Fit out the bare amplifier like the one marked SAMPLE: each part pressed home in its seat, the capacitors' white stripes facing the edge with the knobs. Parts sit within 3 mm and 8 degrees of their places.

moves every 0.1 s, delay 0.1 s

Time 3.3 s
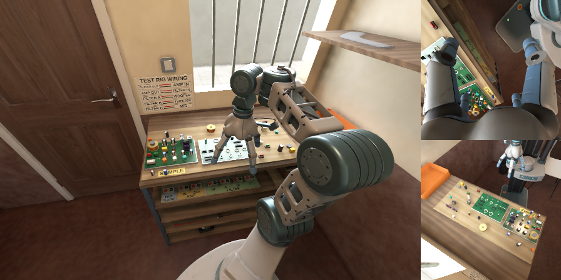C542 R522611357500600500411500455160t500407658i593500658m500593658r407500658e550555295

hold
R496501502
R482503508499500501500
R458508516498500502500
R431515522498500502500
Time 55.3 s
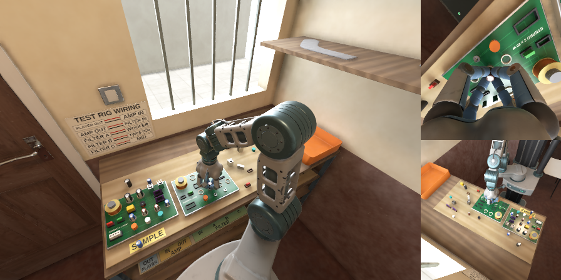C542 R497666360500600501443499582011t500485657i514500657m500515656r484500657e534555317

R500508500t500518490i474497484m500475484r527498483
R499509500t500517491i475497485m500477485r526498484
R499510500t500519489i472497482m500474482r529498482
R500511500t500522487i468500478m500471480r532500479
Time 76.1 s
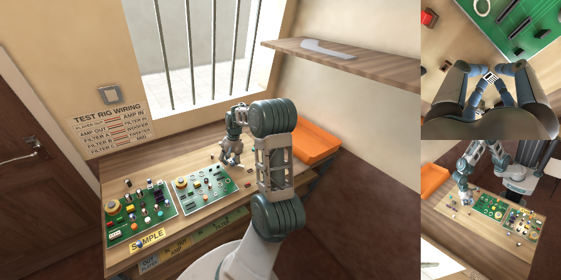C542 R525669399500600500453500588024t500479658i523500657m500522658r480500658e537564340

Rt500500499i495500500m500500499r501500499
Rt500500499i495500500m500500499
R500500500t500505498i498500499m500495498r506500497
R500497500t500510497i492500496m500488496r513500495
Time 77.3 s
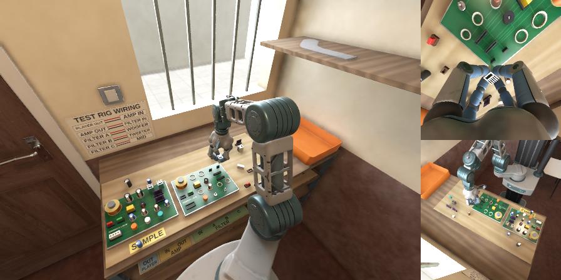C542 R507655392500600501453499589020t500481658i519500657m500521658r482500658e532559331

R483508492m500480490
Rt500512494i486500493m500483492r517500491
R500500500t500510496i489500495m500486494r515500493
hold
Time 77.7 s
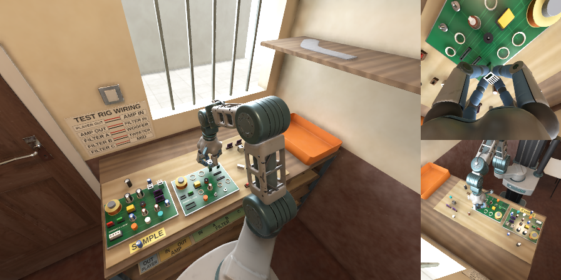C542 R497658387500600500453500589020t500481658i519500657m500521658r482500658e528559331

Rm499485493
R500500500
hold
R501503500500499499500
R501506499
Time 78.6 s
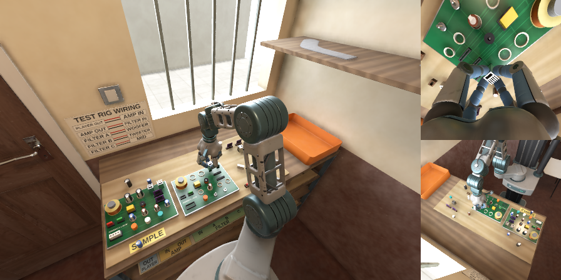C542 R498662387501600500453500588021t500481658i519500657m500521658r482500658e527560333

R500511500
R500509500
hold
R500502500t500511495i487500494m499484493r516500492
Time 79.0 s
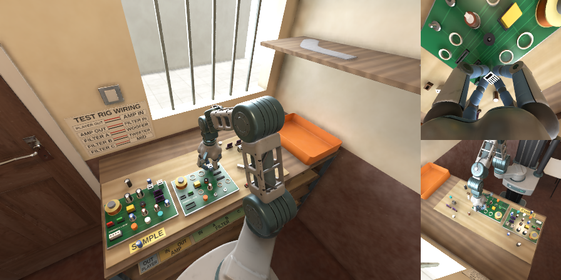C542 R498666387501600500453500588020t500481658i519500657m500521658r482500658e526561334

Rt500512494i486500493m499483492r518500491
Rt500513494i484500492m499481491r519500490
Rt500514493i483500491m499480490r520500489
Rt500507497i491500496m500490495r510500495
R500500500t500499500i501500500m500501500r499500500
Rt500498500i502500500m500502500r498500500
Rt500496500i504500500m500504500r496500500
R499500500t500493500i507500500m500507500r492500500
R499499500t500493499i507500500r493500499
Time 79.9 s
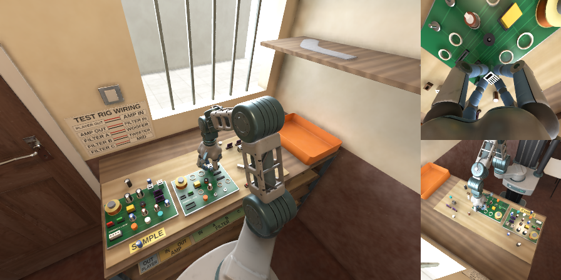C542 R498666387501600500453500588029t500477658i523500657m500525658r478500658e526560334

R500495500t500496499i503500500m500502499r496500499
R500490500t500500499m500499499
R500486500t500501500
R500484500
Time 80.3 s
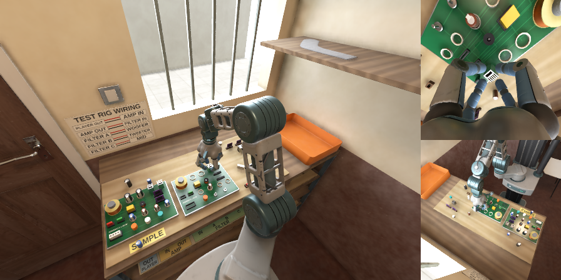C542 R498663387501600500453500588035t500473657i526500657m500527657r474500657e526560333

R500487500m500499500
R500494500
hold
R500500500
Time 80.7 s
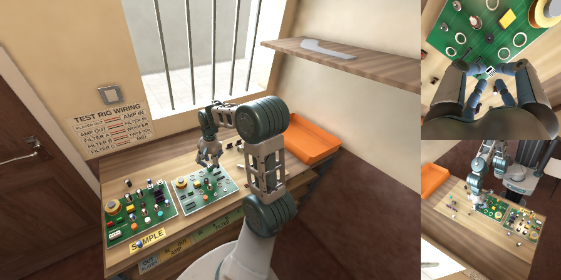C542 R498659387501600500453500588033t500474657i526500657m500526657r474500657e527559331

hold
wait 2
R503500510500503500500t500495500i505500500m500505500r495500500
R507500523500508500500
R512500543500516500500
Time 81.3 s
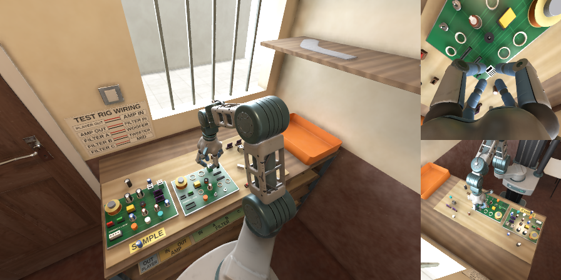C542 R499658390501600500456500590037t500472657i528500657m500528657r472500657e527560334

R517501558500523500500
R520504567501526500500e497527546
R521507570501526500500
R522512569501526501500
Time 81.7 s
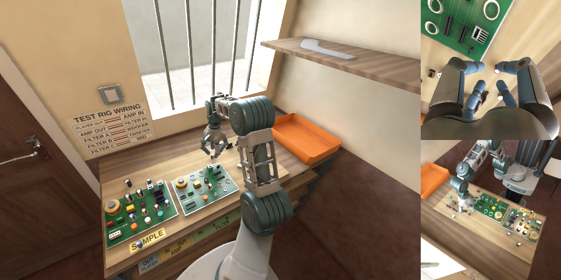C542 R505659410501600500482501598043t500469657i531500657m500531657r469500657e525567347

R519516565501525501500
R515514550501520500500
R510510533501513500500
R504504516502506500500
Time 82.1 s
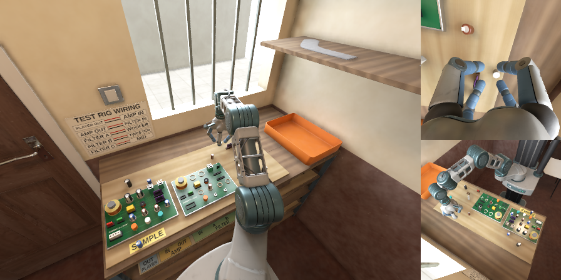C542 R513665436500600499516501599043t500469657i531500657m500531657r469500657e524584367

hold
R500500501
R500500500
hold
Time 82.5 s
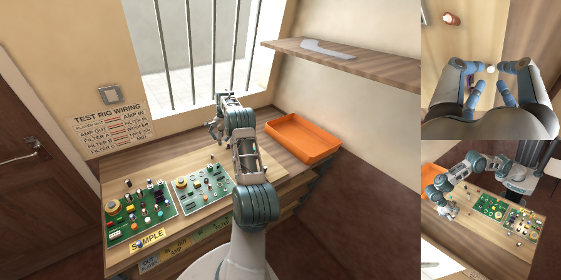C542 R514666441500600500522500598043t500469657i531500657m500531657r469500657e523588370

R499503499t500505500i496500500m500496500r505500500
R499508499
R499513500t500505500m500496500
R499515500t500505500i496500500m500496500r505500500
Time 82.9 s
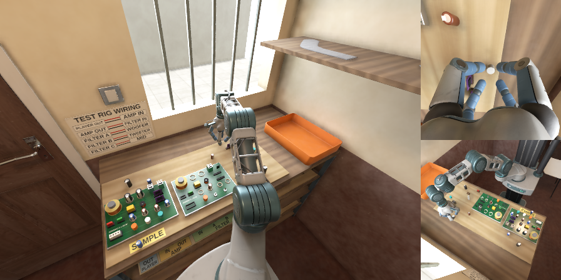C542 R514667440500600500522500598037t500472658i529500657m500529657r472500657e523588370

R499514500t500505500i496500500m500496500r505500500
R500511499t500505500i496500500m500496500r505500500
R500507500t500505500i496500500m500496500r505500500
Rt500505500i496500500m500496500r505500500
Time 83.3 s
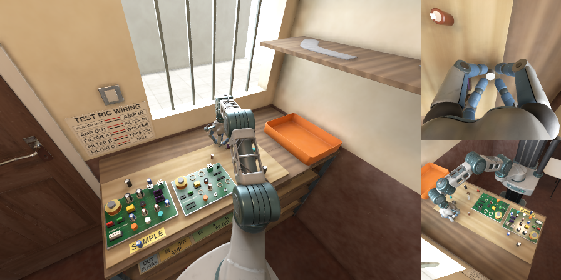C542 R514673440500600500522500598027t500478658i524500657m500524657r477500657e523590371

R500500500t500505500i496500500m500496500r505500500
Rt500505500i496500500m500496500r505500500
Rt500505500i496500500m500496500r505500500
Rt500501500i496500500m500501500r501500500
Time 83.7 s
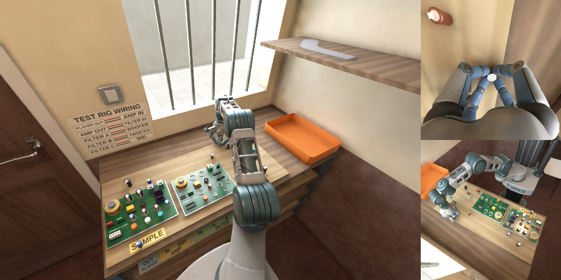C542 R514673440500600500522500598017t500484658i519500658m500520658r483500658e523590371

Rt500506497i493500497m500492496r508500496
R500499500t500514491i480500488m500478488r521500487
R500493500t500522486i469500479m500467479r533500477
R500483500t500523485i467500477m500464476r535500475
R499472494r533500476
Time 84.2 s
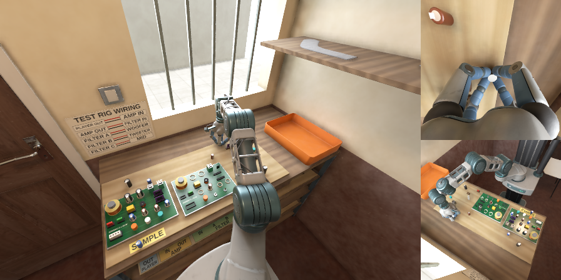C542 R514672440500600500522500598013t500487656i517500656m500519657r486500656e523589370

R498463484500501500500t500520487m500464475
R496466466t500520488r532500477
R495481446499502500500e510457457
R494493432499502500500e513459449
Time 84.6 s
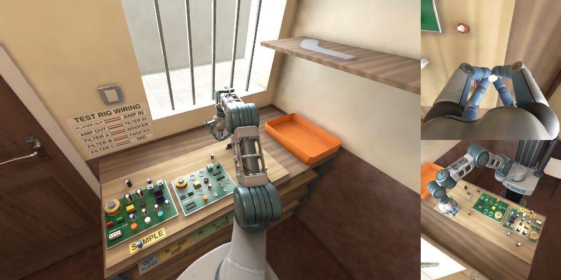C542 R512659430500600501523499597013t500488656i517500656m500519657r486500656e525574358

R493498426499502500500e513463446
R492500424499502500500
R492501424499502500500
R492502424499502500500i467501477r532501477
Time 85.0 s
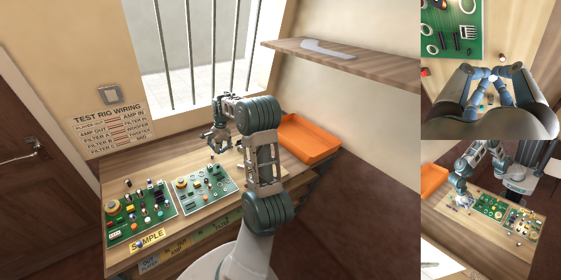C542 R509658403500600501525499597013t500488656i517500656m500519657r486500656e529562340

R492503424499502500500
R492505425498502500500t500519488i467501477r532501477
R492506427498502500500i467501476r532501477
R493506439499502500500i467502476r532502477e522497467
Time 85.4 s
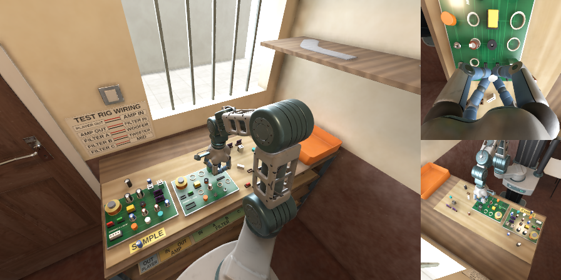C542 R506659372500600501528498596013t500488656i517500656m500519657r486500656e535555318

R495505456i467502476m500463474r532502477e520500481
R498503474498501501500i467502476r532502477
Ri467502476r532502477
Ri467502476r532502477
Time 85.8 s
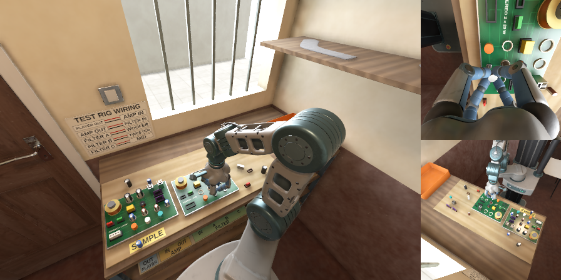C542 R504661352500600501530499595013t500488656i517500656m500519657r486500656e542554307

R500500500t500519489i467502477r532502477
Ri467502477r532502477
Ri467502476r532502477
R499504498i467502477r532502478
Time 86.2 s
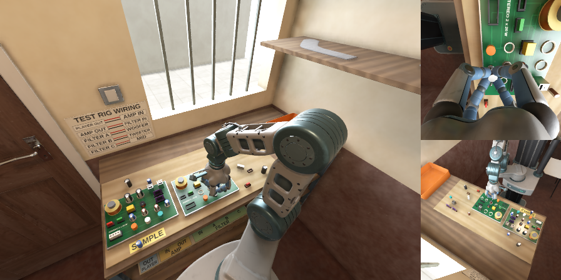C542 R504661351500600500530500595013t500487656i517500656m500519657r486500656e543554307

R499507496i467503477r532503478
R500508497501500500500i467503477r532503478
R500507499i467503476r532503477
R500507500i467503476r532503477
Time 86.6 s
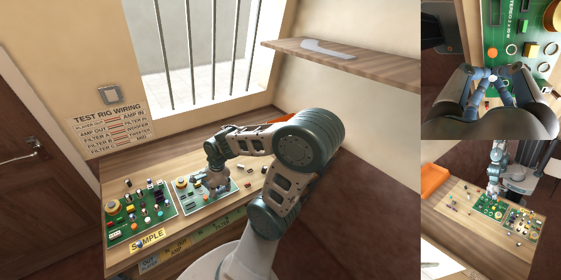C542 R504664350500600501530499595013t500487656i517500656m500519657r486500656e542554308

R500507500i467503476r532503477
R500508500i467503476m500464474r532503477
R500510499t500518489i467503476r532503477e498502508
R499510499i467503476r532503477
